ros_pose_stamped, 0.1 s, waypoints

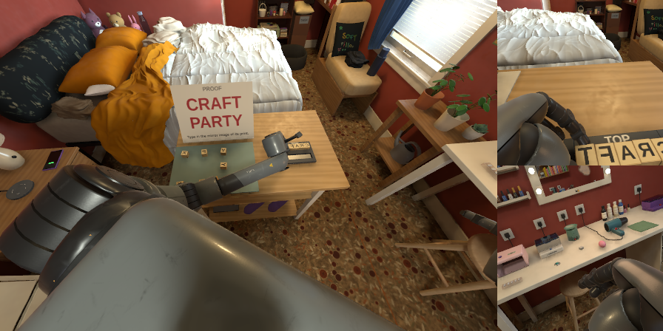R 420 -410 1080, 76 -4 -65, -10 -99 -6, 96, tips 17 -13 122, 29 106 123, 6 107 125, -18 107 121. L 636 105 832, 33 -44 -84, -71 -70 9, 12, tips 17 -27 123, 25 -65 124, 6 -45 64, -14 -43 56. Base. Head 27 58. Camera 111 32 1449, 48 25 -84, 46 -89 0
right_pose: {position: {x: 0.4196, y: -0.4096, z: 1.0796}, orientation: {x: -0.907, y: 0.060, z: -0.417, w: 0.005}}
right_gripper: {position: 0.0960}
right_thumb: {thumb_x: 0.0168, thumb_y: -0.0127, thumb_z: 0.1219}
right_index: {index_x: 0.0291, index_y: 0.1060, index_z: 0.1235}
right_middle: {middle_x: 0.0056, middle_y: 0.1070, middle_z: 0.1246}
right_ring: {ring_x: -0.0180, ring_y: 0.1068, ring_z: 0.1211}
left_pose: {position: {x: 0.6358, y: 0.1053, z: 0.8322}, orientation: {x: 0.888, y: -0.359, z: 0.244, w: 0.150}}
left_gripper: {position: 0.0118}
left_thumb: {thumb_x: 0.0169, thumb_y: -0.0267, thumb_z: 0.1234}
left_index: {index_x: 0.0252, index_y: -0.0652, index_z: 0.1243}
left_middle: {middle_x: 0.0056, middle_y: -0.0448, middle_z: 0.0635}
left_ring: {ring_x: -0.0136, ring_y: -0.0431, ring_z: 0.0562}
base: {forward: 0.0000, left: 0.0000, turn_left: 0.000}
head: {pan: 0.479, tilt: 1.004}

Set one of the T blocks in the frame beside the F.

right_pose: {position: {x: 0.4202, y: -0.4088, z: 1.0800}, orientation: {x: -0.907, y: 0.060, z: -0.417, w: 0.005}}
left_pose: {position: {x: 0.6360, y: 0.1052, z: 0.8316}, orientation: {x: 0.888, y: -0.359, z: 0.244, w: 0.149}}
left_gripper: {position: 0.0090}
left_thumb: {thumb_x: 0.0160, thumb_y: -0.0267, thumb_z: 0.1234}
left_index: {index_x: 0.0252, index_y: -0.0662, index_z: 0.1243}
left_middle: {middle_x: 0.0056, middle_y: -0.0439, middle_z: 0.0635}
left_ring: {ring_x: -0.0134, ring_y: -0.0422, ring_z: 0.0562}
head: {pan: 0.475, tilt: 1.004}
